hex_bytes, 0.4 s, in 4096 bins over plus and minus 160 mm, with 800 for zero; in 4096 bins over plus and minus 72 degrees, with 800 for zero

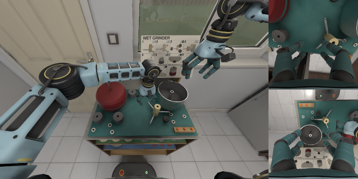R 262 235 314, 0 100 0, -100 0 -1, 59, tips 19 -38 131, 19 38 131, -19 38 131, -19 -38 131. L 67 437 319, 0 100 0, 98 0 18, 42, tips 19 29 131, 19 -29 131, -19 -29 131, -19 29 131. Base. Camera 1442, 0 73 68, 100 0 0

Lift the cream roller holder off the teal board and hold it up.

7F980A80180080280077A8008008008008008008008008008008008008067F38027FE7FF8009F48008008008008008008008008008008008009335817FE
